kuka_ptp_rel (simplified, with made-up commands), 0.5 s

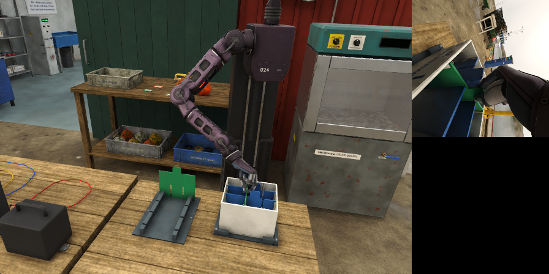R joints 15 48 -59 97 14 -16 -9, 428 -142 955, 51 -9 -86, 37 92 12, 0, tips 11 32 105, 21 43 106, 5 45 104, -9 33 52, -17 32 46. Torso joints 930. Base. Camera 1254 -410 1570, -90 11 -43, 11 99 4

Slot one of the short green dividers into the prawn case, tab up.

PTP_REL {A1 -6.17, A2 2.33, A3 8.69, A4 12.04, A5 -4.09, A6 -10.84, A7 5.11}
GRIP(22.9)
SET_thumb({thumb_x 0.3, thumb_y -17.6, thumb_z 1.9})
SET_index({index_x 1.3, index_y 19.3, index_z -0.1})
SET_middle({middle_x 0.1, middle_y 13.1, middle_z 2.1})
SET_ring({ring_x 0.2, ring_y -0.2, ring_z 2.0})
SET_little({little_x -0.5, little_y 0.1, little_z 1.2})
